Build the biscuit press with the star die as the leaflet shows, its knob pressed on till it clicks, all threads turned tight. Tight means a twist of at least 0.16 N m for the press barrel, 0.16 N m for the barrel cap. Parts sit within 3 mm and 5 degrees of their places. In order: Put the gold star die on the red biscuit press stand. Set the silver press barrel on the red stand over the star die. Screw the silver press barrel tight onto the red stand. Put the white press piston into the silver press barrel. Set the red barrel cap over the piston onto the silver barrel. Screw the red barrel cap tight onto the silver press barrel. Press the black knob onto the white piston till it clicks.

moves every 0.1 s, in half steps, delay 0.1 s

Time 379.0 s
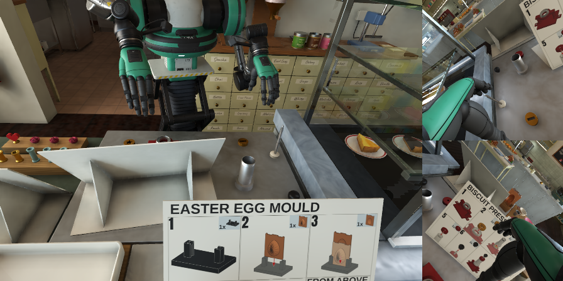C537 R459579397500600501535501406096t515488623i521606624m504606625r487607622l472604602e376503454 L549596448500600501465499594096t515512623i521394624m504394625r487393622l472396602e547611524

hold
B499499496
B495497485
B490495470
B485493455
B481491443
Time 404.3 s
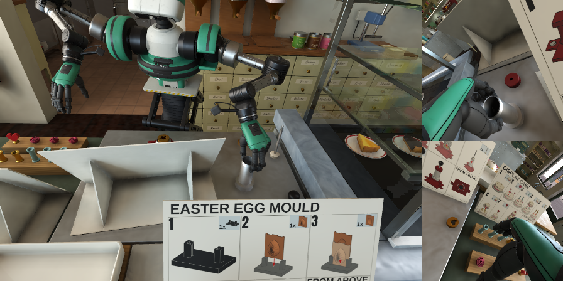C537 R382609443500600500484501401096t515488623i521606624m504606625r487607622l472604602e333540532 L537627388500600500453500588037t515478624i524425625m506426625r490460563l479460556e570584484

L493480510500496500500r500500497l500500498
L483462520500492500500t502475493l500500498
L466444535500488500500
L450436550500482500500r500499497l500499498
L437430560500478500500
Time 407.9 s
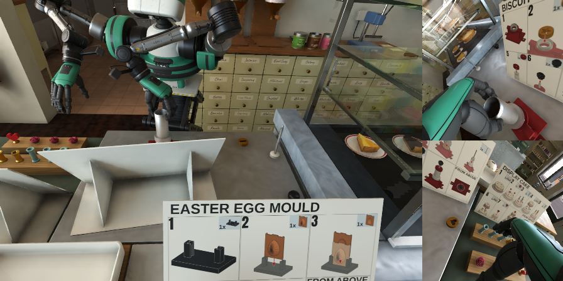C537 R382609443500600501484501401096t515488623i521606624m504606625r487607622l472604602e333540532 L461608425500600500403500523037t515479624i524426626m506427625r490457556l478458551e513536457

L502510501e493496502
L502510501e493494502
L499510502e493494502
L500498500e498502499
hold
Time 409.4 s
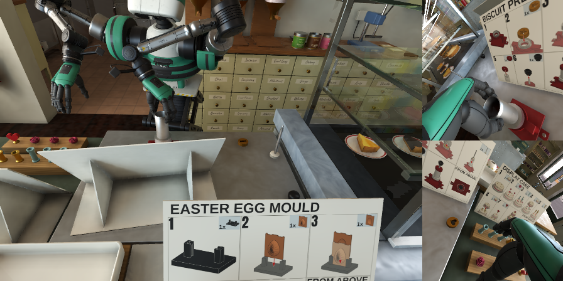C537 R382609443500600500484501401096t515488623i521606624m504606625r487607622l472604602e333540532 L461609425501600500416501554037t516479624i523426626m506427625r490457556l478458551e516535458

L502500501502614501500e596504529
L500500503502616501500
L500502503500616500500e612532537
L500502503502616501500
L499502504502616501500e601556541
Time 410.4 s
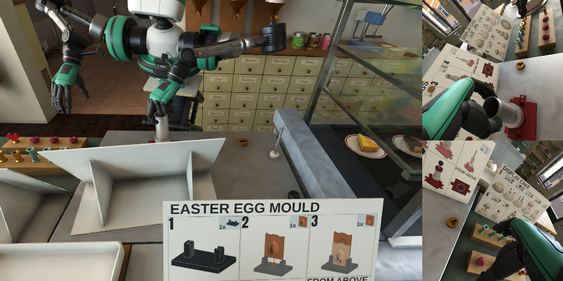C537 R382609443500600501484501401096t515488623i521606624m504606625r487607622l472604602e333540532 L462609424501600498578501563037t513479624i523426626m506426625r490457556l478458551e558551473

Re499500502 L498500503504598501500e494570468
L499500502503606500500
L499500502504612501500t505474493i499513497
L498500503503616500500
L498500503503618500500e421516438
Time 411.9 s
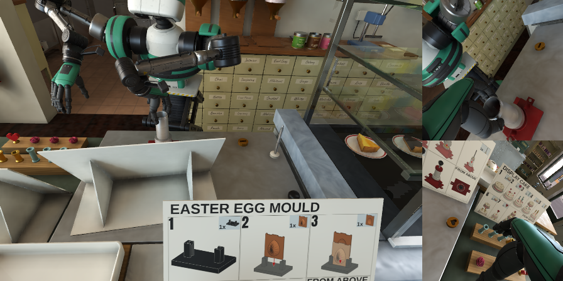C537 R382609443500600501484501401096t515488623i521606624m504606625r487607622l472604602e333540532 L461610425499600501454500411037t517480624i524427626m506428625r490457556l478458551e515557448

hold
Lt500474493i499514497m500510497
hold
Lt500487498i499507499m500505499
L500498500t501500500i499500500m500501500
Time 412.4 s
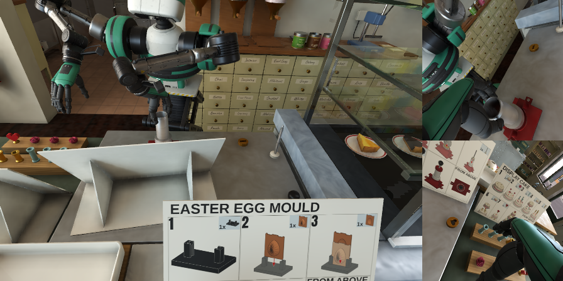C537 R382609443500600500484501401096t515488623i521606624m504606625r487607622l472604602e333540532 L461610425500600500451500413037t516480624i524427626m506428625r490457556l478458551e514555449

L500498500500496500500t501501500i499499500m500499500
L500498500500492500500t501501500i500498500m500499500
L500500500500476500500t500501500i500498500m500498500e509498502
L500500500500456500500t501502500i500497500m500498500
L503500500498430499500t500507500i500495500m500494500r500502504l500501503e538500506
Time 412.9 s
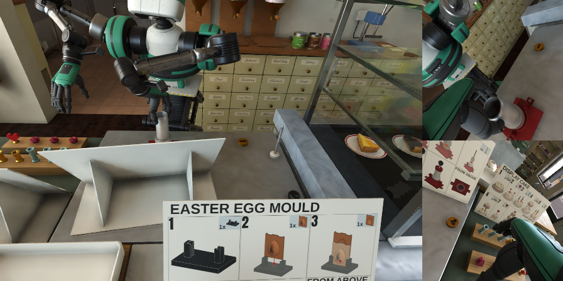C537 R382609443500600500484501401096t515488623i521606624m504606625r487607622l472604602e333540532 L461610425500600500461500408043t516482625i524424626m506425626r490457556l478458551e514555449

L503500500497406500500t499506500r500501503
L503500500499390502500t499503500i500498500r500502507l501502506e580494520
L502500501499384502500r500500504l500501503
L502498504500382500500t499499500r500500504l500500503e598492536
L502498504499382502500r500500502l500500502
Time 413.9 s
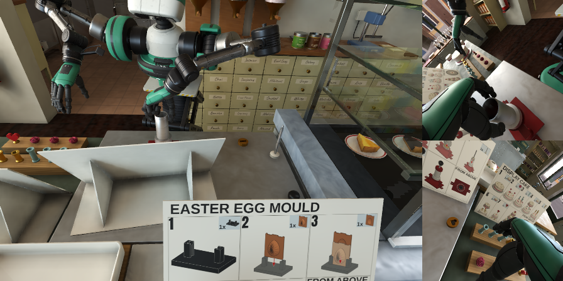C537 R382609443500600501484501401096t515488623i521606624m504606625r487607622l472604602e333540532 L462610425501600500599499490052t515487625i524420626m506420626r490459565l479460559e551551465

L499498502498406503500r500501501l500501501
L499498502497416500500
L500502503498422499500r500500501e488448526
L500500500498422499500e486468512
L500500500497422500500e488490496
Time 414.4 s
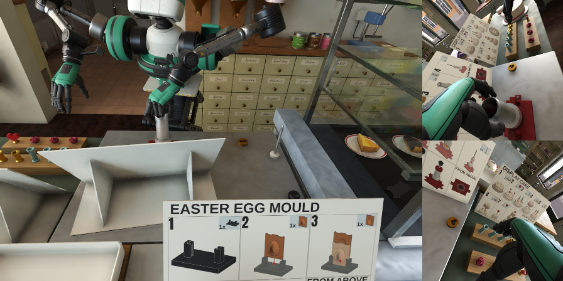C537 R382609443500600500484501401096t515488623i521606624m504606625r487607622l472604602e333540532 L462610425500600501578499562052t515487625i524420626m506420626r490460566l478461560e553538476

L500498500497414498500e480502477
L500498500497400498500e467514455
L500498497498388499500e441508443
L498498499497382500500
L498498499497382498500
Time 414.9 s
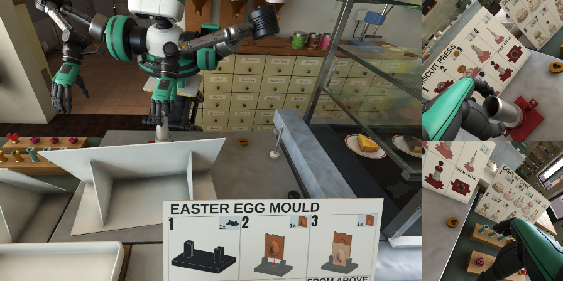C537 R382609443500600500484500401096t515488623i521606624m504606625r487607622l472604602e333540532 L462610425499600501507499600052t515487625i524420626m506420626r490460566l478461560e547538470

L499498502498382496500e382468461
L499498502500382497500
L499498502500382497500e391484478
L500500500501390498500
L500498500500406497500e430502487
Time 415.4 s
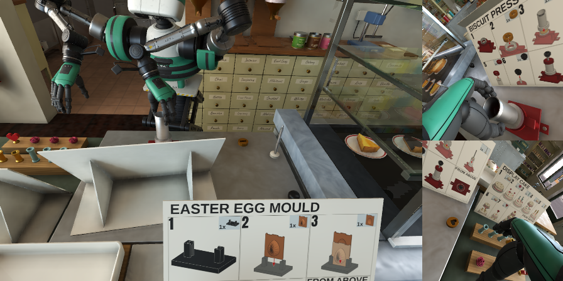C537 R382609443500600501484501401096t515488623i521606624m504606625r487607622l472604602e333540532 L461610425499600499419500559052t515487625i524420626m506420626r490460566l478461560e521533460

L499500502501434498500
L499498502500466500500
L500500503
hold
hold
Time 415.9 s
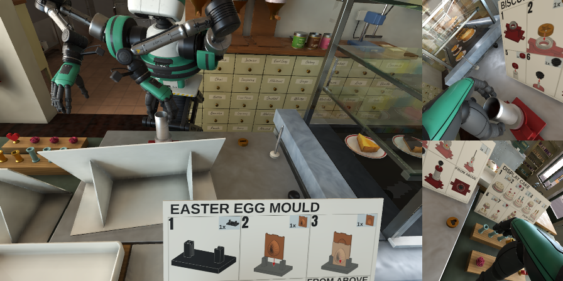C537 R382609443500600500484501401096t515488623i521606624m504606625r487607622l472604602e333540532 L461610425500600499403500523052t515487625i524420626m506420626r490460566l478461560e511534458

L500498500501502498500t500498500i500503500m500503500
Lt500492500i500508500m500508500
L500500500500506500500t500488500i500512500m500511500
L500500500500512500500t500496499i500502499m500502499
L500500500500530500500t501489498i499505499m500504498r500500498l500499498
L500500500500552500500t501480495i499509498m500508497r500500497l501500497
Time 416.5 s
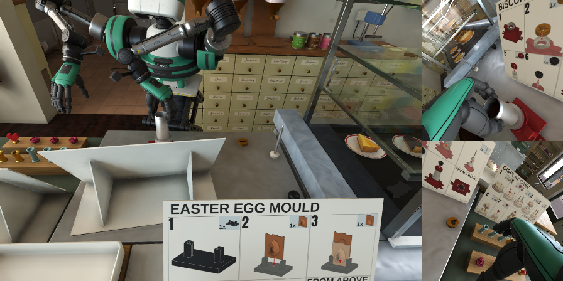C537 R382609443500600500484501401096t515488623i521606624m504606625r487607622l472604602e333540532 L461610425500600500404500527040t515481625i524426626m506427626r490460566l478461560e511534458

L502500501502580501500t501475493i499512497m500511496l501499497e551486519
L502500501502602501500t501476494i499512497m500511497r500500497l501499497
L502500501502614501500t501475493i499514497m500513496r500500497e594498528
L502500501500618500500l500500498
L500500503500618500500r500500497l500500498e615528534
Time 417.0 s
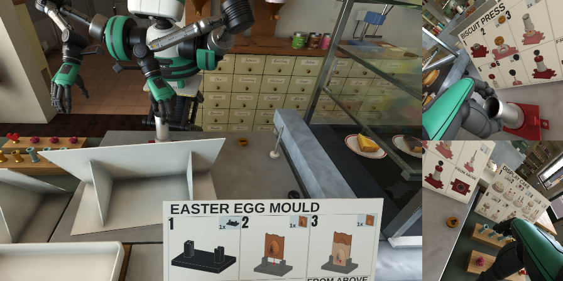C537 R382609443500600500484501401096t515488623i521606624m504606625r487607622l472604602e333540532 L461610425500600500444500583037t516479624i524427625m506427625r490460562l479460555e526532463

L498500503502618501500
L498502503502616501500r500499497l500499498e614572531
L498502503502614501500
L499500504502608501500
L498500503503602502500t504476493r500499498l500499498
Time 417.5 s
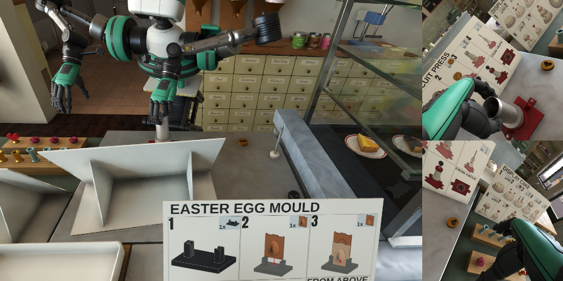C537 R382609443500600500484501401096t515488623i521606624m504606625r487607622l472604602e333540532 L462610425501600499540500592037t514479624i524427625m506427625r490459558l479459553e552545470

L498500503503596502500
L498500503503592502500e513554490
L498500503502592501500t505475493r499499499e500566473
L498500503503600500500
L498500503503610500500
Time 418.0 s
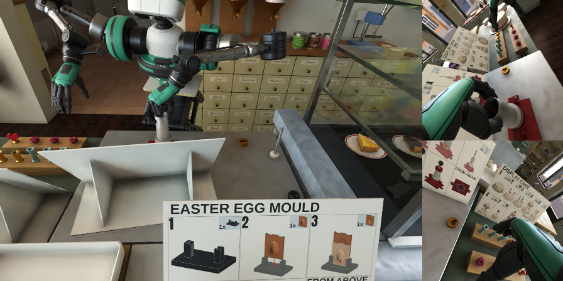C537 R382609443500600500484501401096t515488623i521606624m504606625r487607622l472604602e333540532 L462610424500600499595500532037t514480624i524428625m506428625r490458556l478458551e559558470

L498498503503618500500
L499498504503620500500
L499498504503620500500
L499498502503620500500e403508442
L499498502502620497500t503473493i498512497m500511497r500499500e396490452
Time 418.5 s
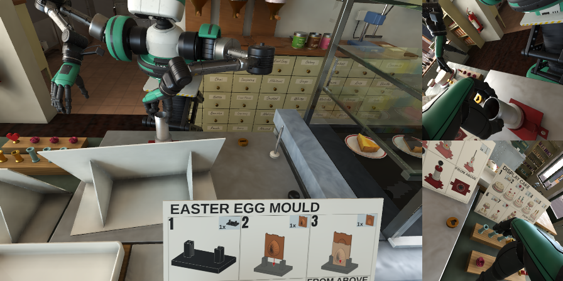C537 R382609443500600501484501401096t515488623i521606624m504606625r487607622l472604602e333540532 L461610424500600499580500440037t515480624i524428625m506428624r490458556l478458551e545566457

L499498502502620497500
L499496502500620497500e400484470
L499498502501618498500e410466483
L499498502500604497500e428446496
L502496501501584496500t500474493e445446503
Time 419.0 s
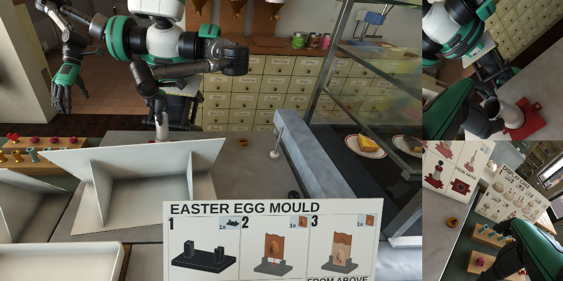C537 R382609443500600501484501401096t515488623i521606624m504606625r487607622l472604602e333540532 L461610425498600500489500401037t517480624i524427625m506428625r490457556l478458551e522563448

L502496501500552497500
hold
hold
hold
Lt499474493
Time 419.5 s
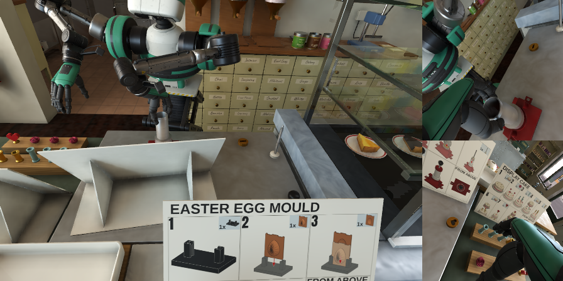C537 R382609443500600501484501401096t515488623i521606624m504606625r487607622l472604602e333540532 L461610425499600500451500413037t517480624i524427625m506428625r490457556l478458551e514556449

hold
hold
hold
L500494503
hold
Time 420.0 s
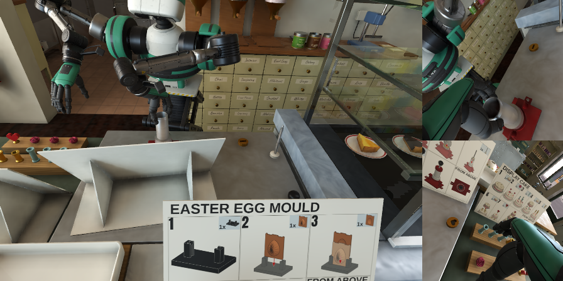C537 R382609443500600501484501401096t515488623i521606624m504606625r487607622l472604602e333540532 L461610425500600500451500413037t516480624i524427625m506428625r490457556l478458551e514556449

L499494502500502500500
Le498490503
hold
Lt500484496i499508498m500507498
L500494503500498500500t500497500i500501500m500501500
L500494503500496500500t500501500i500499500m500499500
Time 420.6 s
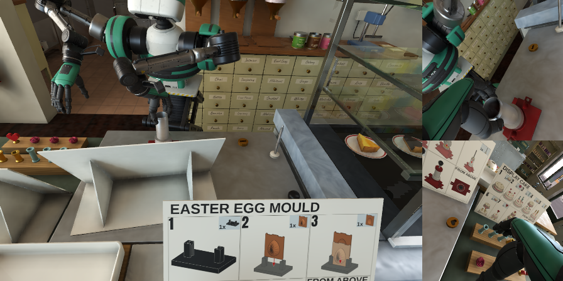C537 R382609443500600501484501401096t515488623i521606624m504606625r487607622l472604602e333540532 L461610425500600500451500413038t516480624i524427625m506428625r490457556l478458551e514555449

L499496502500492500500t500501500i500498500m500499500
L500498500500482500500t500501500i500498500m500498500
L500500500498462499500t500502500i500497500m500497500
L502500501498436499500t500507500i500494500m500494500r500502502l500501502e534500505
L502500501500410500500t500505500r500503504l500501503
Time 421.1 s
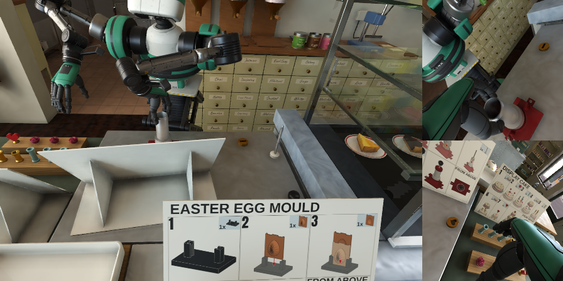C537 R382609443500600500484501401096t515488623i521606624m504606625r487607622l472604602e333540532 L461610425500600499468500405044t516483625i524424625m506424625r490457556l478458551e516556449

L503500500499392502500i500497500r500502507l501502506e575500517
L502500501499384502500t499500500l500501504
L503500502499382502500m500499500r500500503l500500503e596492535
Re500500500 L502500504500382503500r500500502l500500502
L500498503499382502500r500500502e596486555
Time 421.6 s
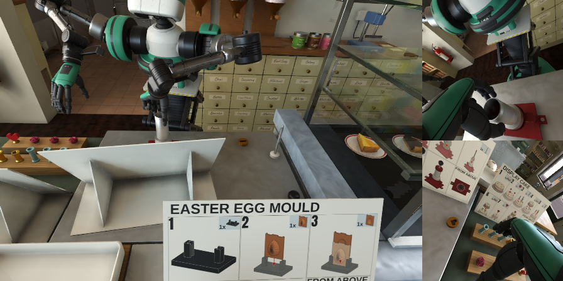C537 R382609443500600501484501401096t515488623i521606624m504606625r487607622l472604602e333540532 L461610425501600499558499418053t515487625i524419625m506420625r490460563l478460557e533555454

L500502503499382502500r500500502
L499498502499382502500r500500502l501500501e578474566
L500502503499384502500
L500500503499390502500e541458559
L500500503499402502500l500501501
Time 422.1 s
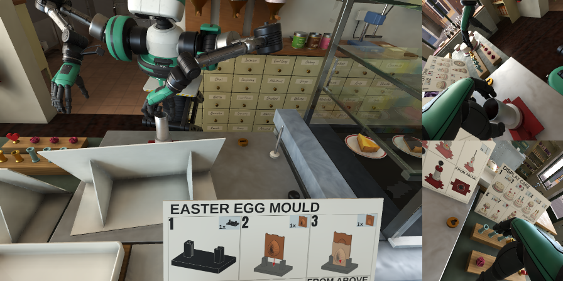C537 R382609443500600501484501401096t515488623i521606624m504606625r487607622l472604602e333540532 L462610425501600500600499505053t515487625i524419625m506420625r490460566l479460559e553550468

L500500503497414500500
L500500503497420500500e491448528
L500498500497420500500e488468513
L500498500498420499500e486490495
L500500500498414499500e481506476
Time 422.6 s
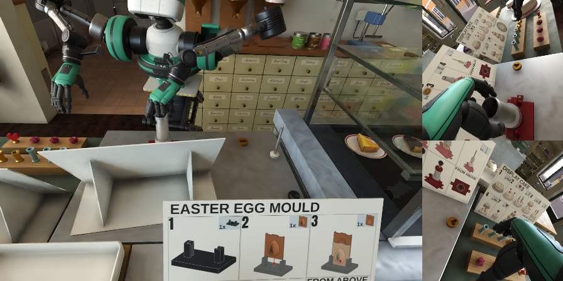C537 R382609443500600500484501401096t515488623i521606624m504606625r487607622l472604602e333540532 L462610425500600500571500571053t515487625i524419625m506419625r490460566l478461559e554539476

L500500497498400499500e463510457
L500498497498388499500
L498498499497382498500
L497496500497382498500
L499500502497382498500e383466462
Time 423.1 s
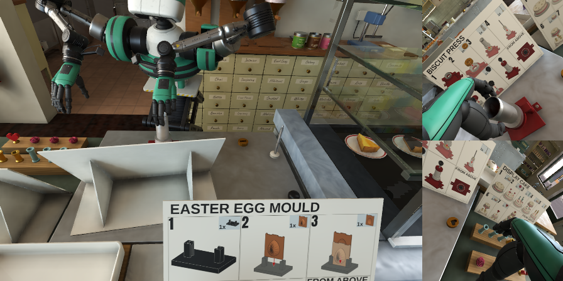C537 R382609443500600500484501401096t515488623i521606624m504606625r487607622l472604602e333540532 L461610425499600500489500599053t515487625i524419625m506419625r490460566l478461559e543537468

L502500501500382497500
L502500501500382497500e392488474
L499500502501388498500e403494482
L499500502501404498500
L499498502501430498500
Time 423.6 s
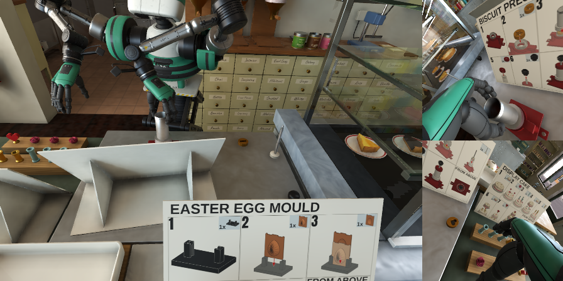C537 R382609443500600501484501401096t515488623i521606624m504606625r487607622l472604602e333540532 L461610425499600499411500545053t515487625i524419625m506419625r490460566l478461559e517532460

L502500501501464498500
hold
hold
hold
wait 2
L500500500
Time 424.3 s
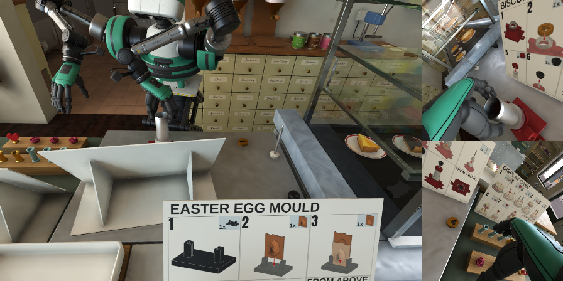C537 R382609443500600500484501401096t515488623i521606624m504606625r487607622l472604602e333540532 L461610425500600500403500524053t515487625i524419625m506419625r490460566l478461559e511533459

L500502500
hold
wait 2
Lt500496500i500505500m500505500
L500498500500502500500t500490500i500510500m500510500
L500498500500506500500t500488500i500511500m500511500
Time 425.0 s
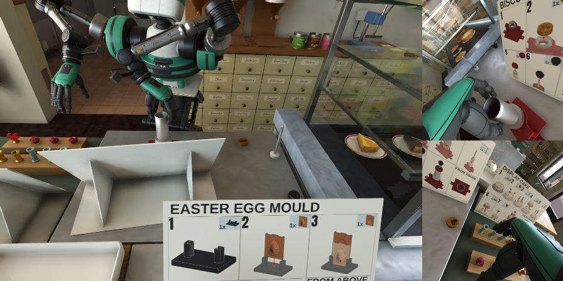C537 R382609443500600500484501401096t515488623i521606624m504606625r487607622l472604602e333540532 L461610425500600500403500524049t515486625i524422625m506422625r490460566l478461559e511534459

L500500500500512500500t500496499i499502499m500502499
L499500502500528500500t501488497i499505499m500504498r500500498l501499498
L499500502500550500500t502478494i498510497m500509496r500500497e527488510
L500500500502580501500t502475494i499513498m500511497l501500497
L503500500502602501500t501476494i499514497m500513496r500500497l501500498e573490523
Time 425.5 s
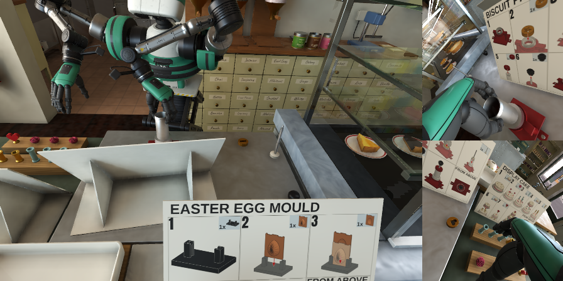C537 R382609443500600501484501401096t515488623i521606624m504606625r487607622l472604602e333540532 L461610425500600500412500548038t515479624i523426625m506427625r490460564l479460558e514533459

L502500501502616501500r500500497l500500498
L500500500500618500500l500500498e607512531
L499500502502618501500r500500497l500500498
L498500503502618501500e622564527
L498500503502616501500r500499497l500499498
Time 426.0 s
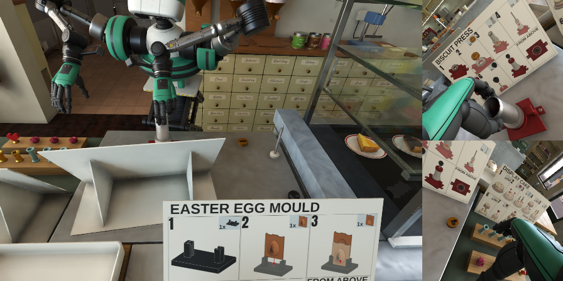C537 R382609443500600500484501401096t515488623i521606624m504606625r487607622l472604602e333540532 L462610425500600500492500600037t514479624i524427625m506427625r490460560l479460554e537534466

L498502503502614501500
L496500505502606501500
L496500505502598501500t504476494r500499498l500499498e544542521
L496500505502592501500
L496500505502592501500e513556490
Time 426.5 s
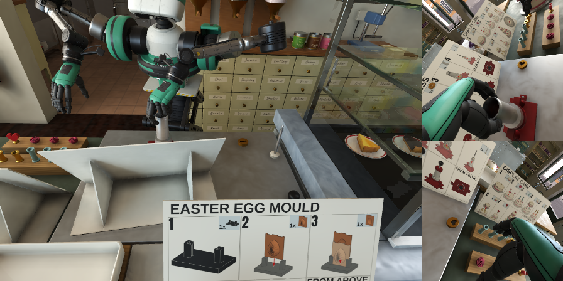C537 R382609443500600501484501401096t515488623i521606624m504606625r487607622l472604602e333540532 L462610424501600499574500567037t513479624i524427625m506427625r490459557l478459552e557550472

Re500500500 L496500505504596501500t506475494r499499499e502576471
L498500503504604501500e486582459
L498500506504612501500
L498500506503618500500
L498498506504620498500
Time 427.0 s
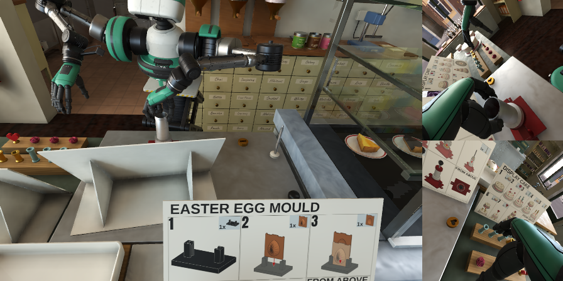C537 R382609443500600501484501401096t515488623i521606624m504606625r487607622l472604602e333541532 L462610424500600498599500486037t515480624i524427625m506428625r489458556l478459551e556565466

L498498506504620498500e409506439
L499498504504620498500
L499498504503620500500t503474493m500510497r500499500e398488453
L500498503503620500500
L500496503502620497500e403486469
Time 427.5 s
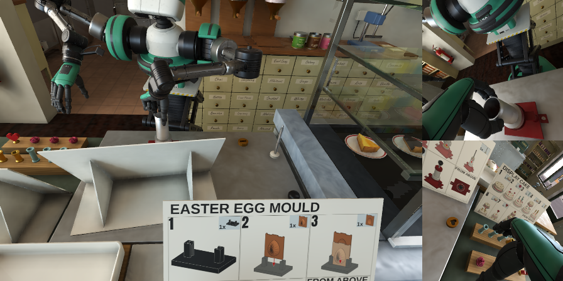C537 R382609443500600501484501401096t515488623i521606624m504606625r487607622l472604602e333539532 L461611424499600499540500408037t516480625i524427625m506428625r490457556l478459551e535567452

L500498503501618496500e412468481
L500496503501604496500e429450494
L502496501501584498500e445438503
L502496501501552498500t501474493
Le485478504
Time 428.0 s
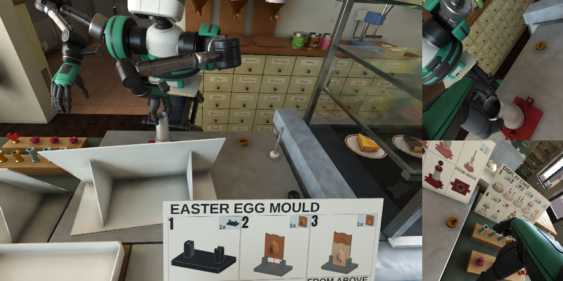C537 R382609443500600500484501401096t515488623i521606624m504606625r487607622l472604602e333540532 L461611425499600500455500411037t516480624i524427625m506428625r490457556l478459551e516558448

hold
L503496500500500500500
hold
hold
Lt501484497i499508499m500507498
L500498500500498500500t500497500i500501500m500501500
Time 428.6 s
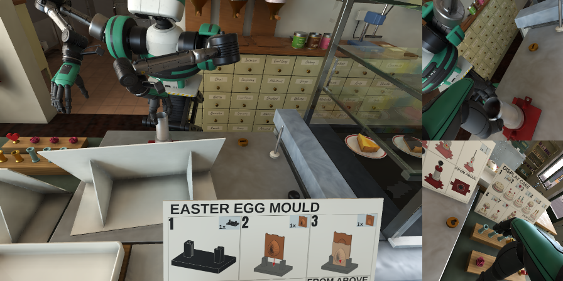C537 R382609443500600501484501401096t515488623i521606624m504606625r487607622l472604602e333540532 L461611425500600500451500413037t515480624i524427625m506428625r490457556l478459551e514556449

L500498500500494500500t500501500i500499500m500499500
L500498500500486500500t500501500i500499500m500499500
L502498501500468500500t500502500i500498500m500498500
L500500503500446500500t501502500i500498500m500498500e523498502
L502500501500418500500t501506500i500494500m500494500r500501502l500501501
